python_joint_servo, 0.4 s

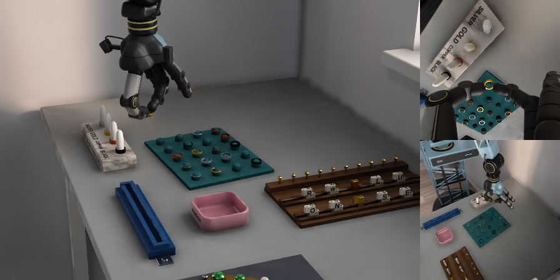R joints -6 30 15 128 -19 22 -15, 541 172 854, 3 3 -100, 63 78 4, 14, tips 0 -21 158, 30 118 163, 0 16 160, -30 118 162. Torso joints 484. Base. Camera 376 -1213 1390, 19 90 -40, 98 -21 0
arm.servo_j([-0.106, 0.525, 0.266, 2.234, -0.324, 0.376, -0.253])
arm.gripper.move(0.014)
arm.move_thumb(0.000, -0.021, 0.158)
arm.move_index(0.030, 0.118, 0.163)
arm.move_middle(0.000, 0.016, 0.160)
arm.move_ring(-0.030, 0.118, 0.162)
torso.move(0.484)
base.move(0.000, 0.000, 0.000)

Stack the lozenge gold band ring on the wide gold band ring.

arm.servo_j([-0.152, 0.403, 0.292, 2.378, -0.291, 0.355, -0.197])
arm.gripper.move(0.010)
arm.move_thumb(0.000, -0.020, 0.157)
arm.move_index(0.030, 0.120, 0.161)
arm.move_middle(0.000, 0.014, 0.160)
